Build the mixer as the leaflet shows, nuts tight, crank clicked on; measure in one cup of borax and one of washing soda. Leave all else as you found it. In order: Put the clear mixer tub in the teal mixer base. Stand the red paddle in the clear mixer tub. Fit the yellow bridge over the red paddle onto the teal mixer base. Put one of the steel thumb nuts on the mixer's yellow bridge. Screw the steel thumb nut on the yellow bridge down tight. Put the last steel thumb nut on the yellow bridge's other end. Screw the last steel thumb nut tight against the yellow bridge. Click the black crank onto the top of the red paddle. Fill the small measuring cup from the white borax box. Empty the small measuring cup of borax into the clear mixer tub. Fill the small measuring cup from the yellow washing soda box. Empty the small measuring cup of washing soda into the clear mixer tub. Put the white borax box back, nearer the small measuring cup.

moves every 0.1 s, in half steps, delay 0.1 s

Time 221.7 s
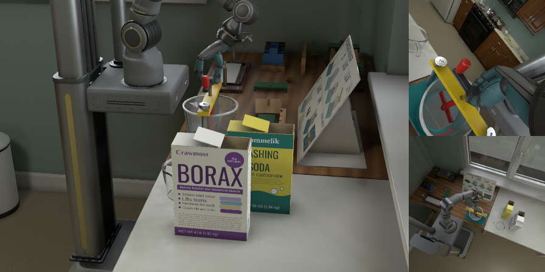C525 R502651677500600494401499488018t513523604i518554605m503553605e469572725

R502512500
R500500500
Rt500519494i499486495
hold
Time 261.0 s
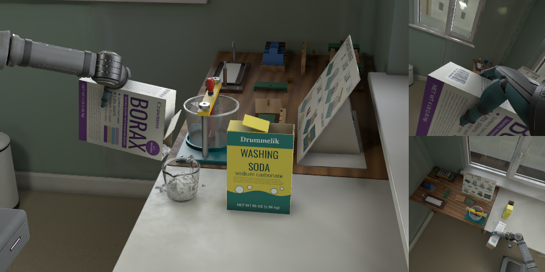C525 R445636620463580548550474583065t506489602i524569607m504565605e384591545

R600458459519500550500
R589462461518500547500
R564472472513500534500
R537482482
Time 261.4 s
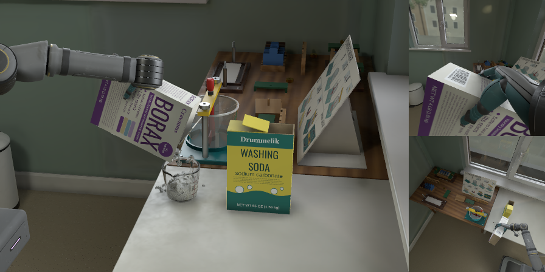C525 R460629614444563555556479580065t505490602i524569607m504565605e401599541

hold
hold
hold
hold
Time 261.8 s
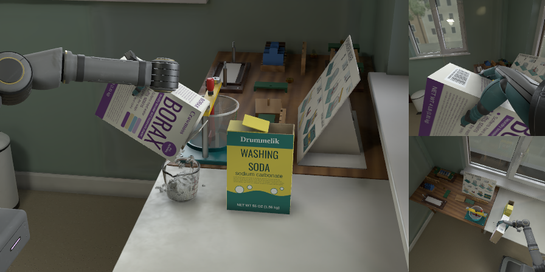C525 R463628613441558556557481580065t504490602i524569607m504565605e403600540

R498498498502500500500
hold
hold
hold
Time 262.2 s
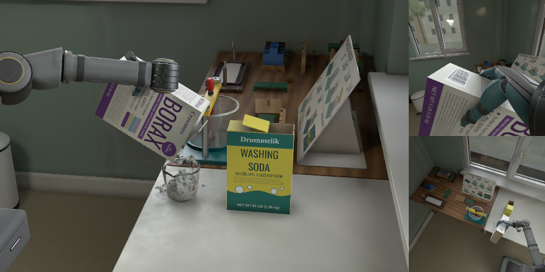C525 R463628613441558556557480580065t504490602i524569607m504565605e403600540

R501498496500500502500
hold
hold
hold
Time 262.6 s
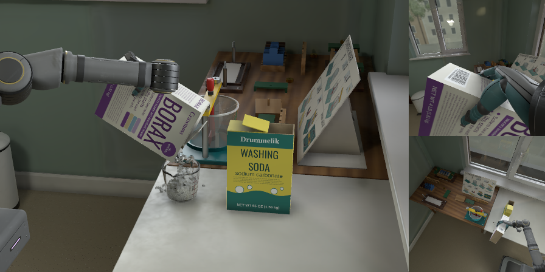C525 R463628613441558556557480580065t504490602i524569607m504565605e403600540

hold
R496498499498500498500
R473508508495500485500
R447518519490500471500e431468525
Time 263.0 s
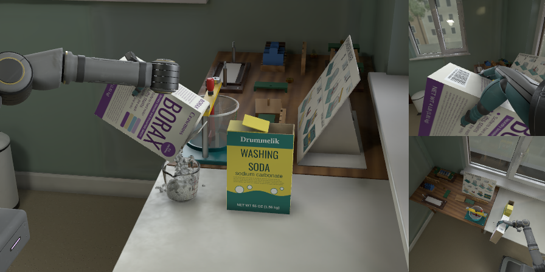C525 R463628613441558556557481580065t505490602i524569607m504565605e402599541

R422526527485500460500
R408532532482500453500
R398536534482500451500
R387542536482500451500
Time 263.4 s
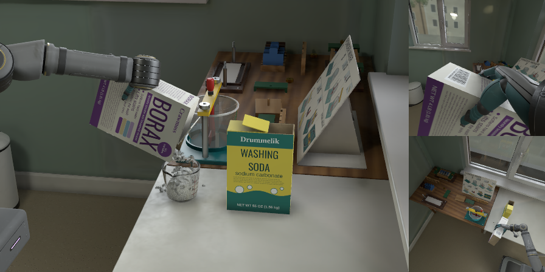C525 R452633617455573551552475582065t505490602i524569607m504565605e387592545

R387544538482500455500
R393544535483500457500e392476496
R420534525487500468500
R449522515491500477500
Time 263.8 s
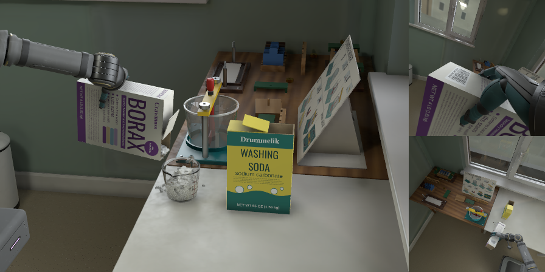C525 R435640623474586544546471584065t506489602i524569607m504565605e370587544

R476510507
hold
hold
hold
